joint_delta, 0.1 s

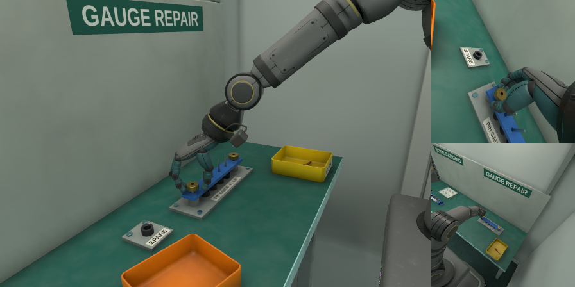R joints 21 23 33 111 -10 15 -9, 522 108 852, -1 -2 -100, 91 42 -2, 30, tips 13 18 104, 20 60 105, 6 61 105. Torso joints 461. Base. Camera 199 552 1142, 48 -80 -35, -86 -51 -3

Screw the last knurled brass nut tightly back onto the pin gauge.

R709661726407538645123499t500500500i500499500m500499500 B500500500
